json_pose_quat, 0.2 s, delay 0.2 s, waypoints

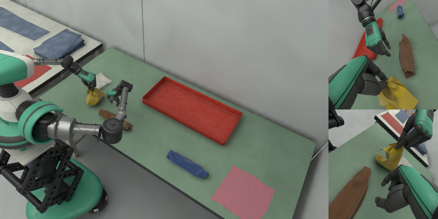R 481 -184 108, 1 0 -100, -3 100 0, 17, tips 15 25 124, 15 70 126, 6 43 74, -10 40 66, -21 39 60. L 455 -27 157, 3 -10 -99, -40 91 -11, 0, tips 12 -43 124, 17 -54 126, 6 -45 63, -10 -43 56, -22 -42 51. Base. Camera -218 -1026 1274, 55 36 -76, 58 -82 3
{"right": {"position": [0.481, -0.184, 0.108], "rotation": [0.004, -0.014, 1.000, -0.001], "gripper": 0.017, "thumb": [0.015, 0.025, 0.124], "index": [0.015, 0.070, 0.126], "middle": [0.006, 0.043, 0.074], "ring": [-0.010, 0.040, 0.066], "little": [-0.021, 0.039, 0.060]}, "left": {"position": [0.455, -0.027, 0.157], "rotation": [0.005, -0.204, 0.977, -0.054], "gripper": 0.000, "thumb": [0.012, -0.043, 0.124], "index": [0.017, -0.054, 0.126], "middle": [0.006, -0.045, 0.063], "ring": [-0.010, -0.043, 0.056], "little": [-0.022, -0.042, 0.051]}, "base": [0.000, 0.000, 0.000]}

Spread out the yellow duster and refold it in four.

{"right": {"rotation": [0.006, -0.019, 1.000, 0.002], "gripper": 0.018, "thumb": [0.015, 0.024, 0.125], "index": [0.015, 0.069, 0.126], "little": [-0.021, 0.040, 0.059]}, "left": {"position": [0.472, -0.027, 0.208], "rotation": [0.008, -0.169, 0.983, -0.073], "thumb": [0.020, -0.079, 0.102], "index": [0.025, -0.013, 0.101], "middle": [0.007, -0.045, 0.063], "little": [-0.021, -0.042, 0.051]}, "base": [0.001, 0.000, 0.000]}
